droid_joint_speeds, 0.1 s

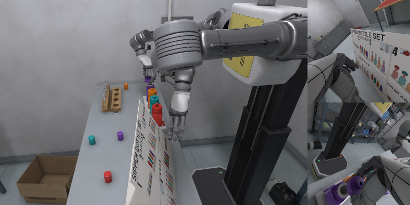R joints 18 69 -20 113 107 -89 -82, 447 -381 196, 3 1 -100, -46 89 -1, 44, tips 14 20 134, 25 80 135, 7 80 135, -11 47 60. L joints 89 34 -103 120 -105 99 -5, 414 139 209, 0 0 -100, -35 -94 0, 104, tips 9 10 133, 25 -112 135, 6 -113 135, -11 -113 131. Torso joints 856. Base. Camera 594 745 696, -13 -85 -51, -99 15 1

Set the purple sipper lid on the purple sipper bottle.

[-0.12, -0.07, -0.08, -0.08, -0.14, 0.02, -0.25, 0.72, 0.000, 0.000, 0.000, 0.000, 0.000, 0.000, 0.000, 0.000, 0.000, 0.000, 0.000, 0.000, 0.00, 0.01, 0.00, 0.00, -0.01, -0.01, -0.01, 0.00, 0.000, 0.000, 0.000, 0.000, 0.000, 0.000, 0.000, 0.000, 0.000, 0.000, 0.000, 0.000, 0.001, 0.000, 0.000, 0.00]
